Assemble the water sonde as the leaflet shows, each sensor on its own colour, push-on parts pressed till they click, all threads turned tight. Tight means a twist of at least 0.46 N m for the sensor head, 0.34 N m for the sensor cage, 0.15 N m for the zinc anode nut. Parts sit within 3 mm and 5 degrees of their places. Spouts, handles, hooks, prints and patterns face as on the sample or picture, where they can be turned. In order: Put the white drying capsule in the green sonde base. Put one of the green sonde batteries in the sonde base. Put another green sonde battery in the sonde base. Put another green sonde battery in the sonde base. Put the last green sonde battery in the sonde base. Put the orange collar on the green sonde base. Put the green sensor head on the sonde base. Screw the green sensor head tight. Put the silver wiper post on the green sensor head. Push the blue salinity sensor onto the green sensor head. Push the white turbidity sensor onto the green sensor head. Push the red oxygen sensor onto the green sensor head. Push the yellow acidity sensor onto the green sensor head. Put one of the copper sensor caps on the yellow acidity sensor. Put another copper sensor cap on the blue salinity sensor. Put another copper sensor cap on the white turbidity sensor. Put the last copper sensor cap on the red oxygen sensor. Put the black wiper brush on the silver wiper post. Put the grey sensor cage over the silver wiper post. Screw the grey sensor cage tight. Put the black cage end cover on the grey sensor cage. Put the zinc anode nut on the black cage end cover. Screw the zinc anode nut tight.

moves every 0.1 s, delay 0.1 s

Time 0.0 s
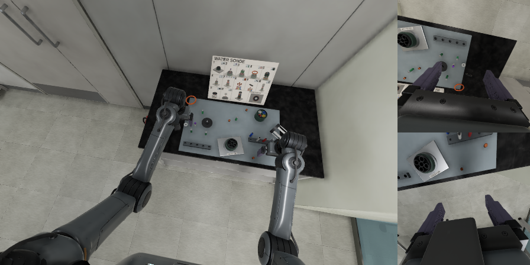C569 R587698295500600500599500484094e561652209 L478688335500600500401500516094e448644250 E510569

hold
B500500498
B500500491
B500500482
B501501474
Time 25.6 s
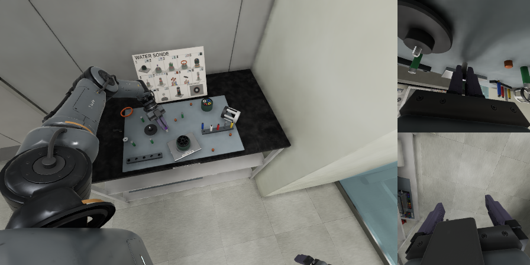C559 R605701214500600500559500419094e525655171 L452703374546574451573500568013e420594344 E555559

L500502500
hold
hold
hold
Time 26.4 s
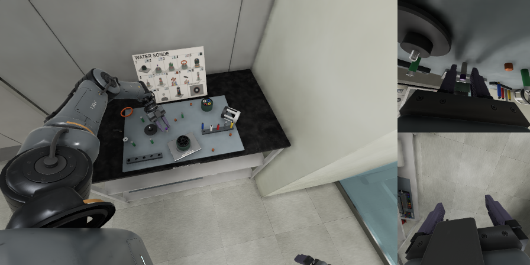C559 R605701214500600500559500419094e525655171 L452705374546574451573500568033e421594344 E555559

L501497500512500510500
L500497499511500511500
L500497498511500511500
L501497499512500511500e484491496
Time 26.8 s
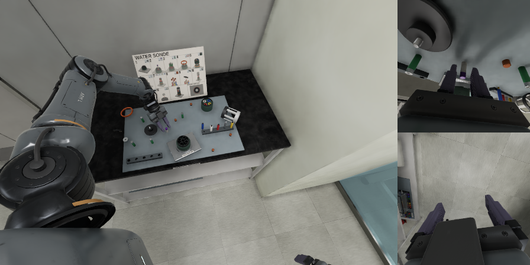C559 R605701214500600500559500419094e525655171 L452703373532589466573500568033e413582344 E555559

L500496499512500511500
L499496499511500511500
L501496500511500510500
L501496500512501510500
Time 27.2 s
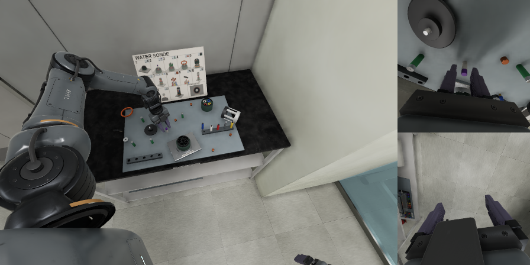C559 R605701214500600500559500419094e525655171 L452702373516597483573500568033e408580342 E555559

L500496500512500511500
L501495500511500510500
L501497500506500506500
L500499500502500502500
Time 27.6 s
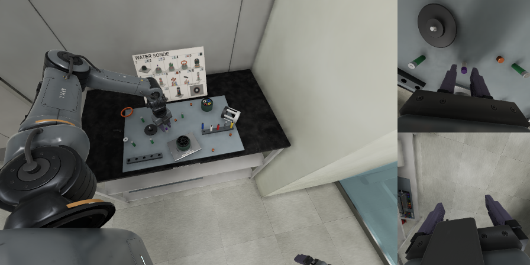C559 R605701214500600500559500419094e525655171 L453700373502600498573499568033e407579342 E555559

hold
L500500500
L501501500
L501504500
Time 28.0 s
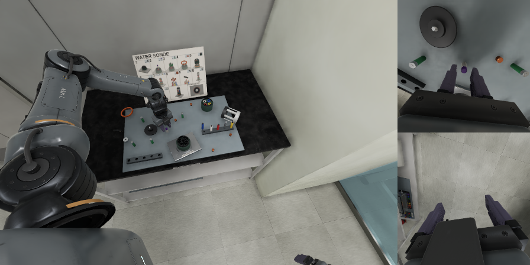C559 R605701214500600500559500419094e525655171 L453700373500600500573500568033e408579342 E555559

L500507500
L500507500
L500505500500499500497
L500504500500500500497
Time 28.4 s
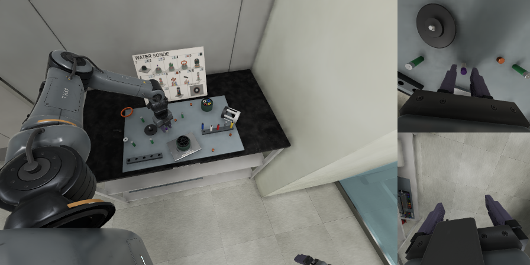C559 R605701214500600500559500419094e525655171 L453702373501600500573500568033e409580343 E555559

hold
L500501500500500500497
hold
L500500500500500500497
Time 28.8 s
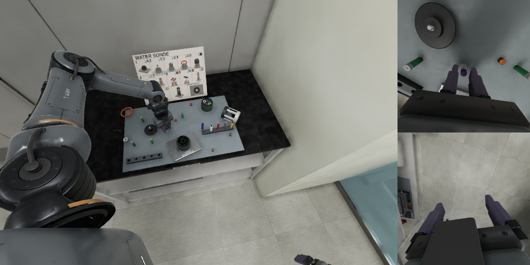C559 R605701214500600500559500419094e525655171 L453703373500600500573500568027e410580343 E555559

hold
L500500500500500500497
hold
L500500500500500500497
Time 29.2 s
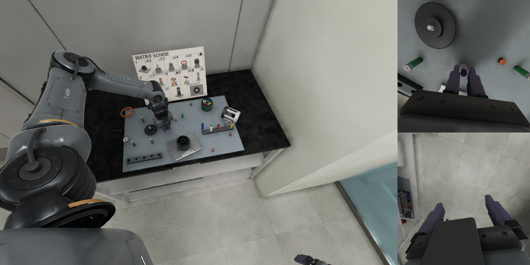C559 R605701214500600500559500419094e525655171 L453703373500600500573500568021e410580343 E555559

hold
L500500500500500500497
hold
L500500500500500500497
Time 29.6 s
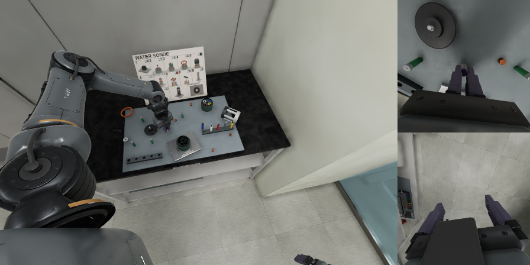C559 R605701214500600500559500419094e525655171 L453703373500600500573500568015e410580343 E555559

hold
L500500500500500500497
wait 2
L501488500
L503475498500500500497
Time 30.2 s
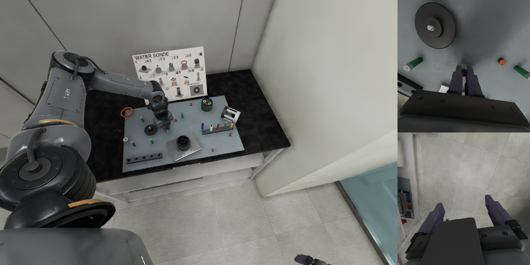C559 R605701214500600500559500419094e525655171 L453703373500600500573500568012e410580343 E555559

L509467491
L517465483
L524468478
L528473474
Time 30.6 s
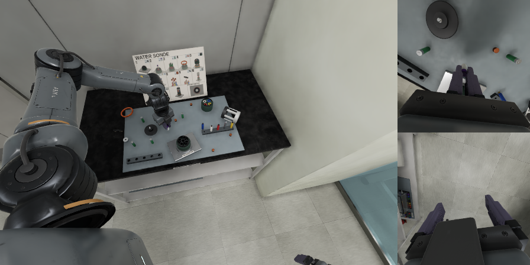C559 R605701214500600500559500419094e525655171 L457690369501600500573499568012e404576341 E555559

L532478471
L533483470
L529490472e518498508
L524497477e521498508
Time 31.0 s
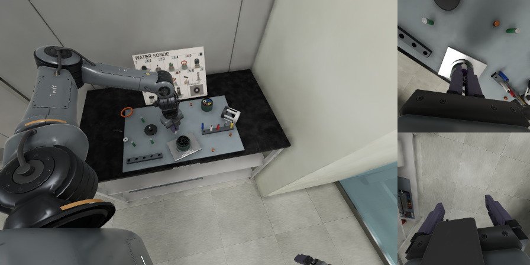C559 R605701214500600500559500419094e525655171 L471680356500600500573499568012e407576342 E555559

L517504484499500500500
L510508490
L504506495
hold
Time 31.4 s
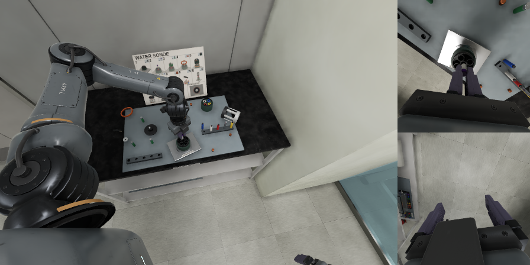C559 R605701214500600500559500419094e525655171 L479680349500600500573500568012e414575345 E555559

hold
hold
L500505500
L500511499
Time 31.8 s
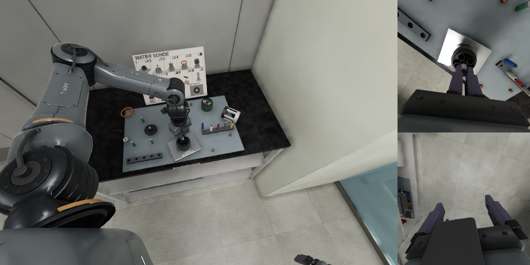C559 R605701214500600500559500419094e525655171 L479681349500600499573500568012e415576345 E555559

L500512499
L500510500
L500511501
L500514501
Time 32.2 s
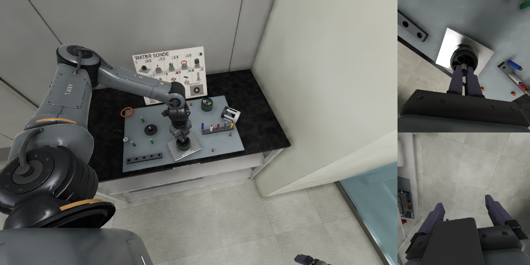C559 R605701214500600500559500419094e525655171 L479686348500600499573500568012e417577346 E555559

L500514500
L500511500
L500506500
hold
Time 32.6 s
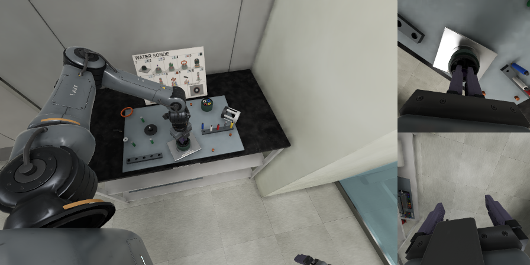C559 R605701214500600500559500419094e525655171 L479691348500600499573500568012e419579346 E555559

hold
L500502500501500500514
hold
hold
hold
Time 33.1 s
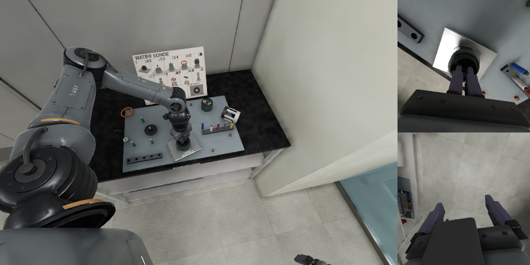C559 R605701214500600500559500419094e525655171 L479691348500600500573500568012e419579346 E555559

hold
hold
L498495498
L498483498
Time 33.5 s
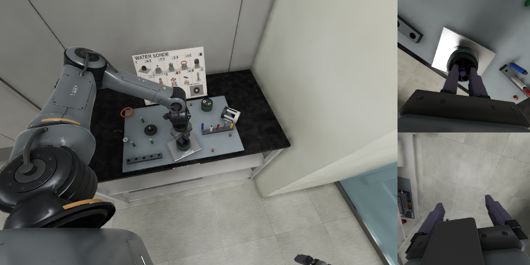C559 R605701214500600500559500419094e525655171 L479691349500600500573500568026e419579346 E555559

L491473501500500500506
L475472502500499500500
L461478502499498500500
L452487501499498500500
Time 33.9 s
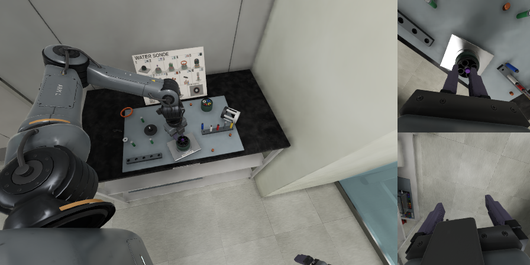C559 R605701214500600500559500419094e525655171 L472680349500600500573499569028e410576343 E555559

L450495501500498500500
L450499501500498500500
L450502502500498500500
L449504502500498501500e465497470
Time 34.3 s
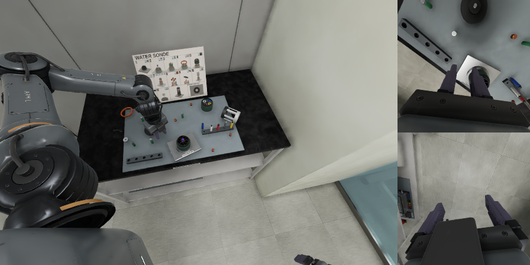C559 R605701214500600500559500419094e525655171 L447678349501600500570500571032e386573329 E555559

L450507502500498501500e468499470
L451510502500498500500
L451513502500498500500
L451516501500498500500
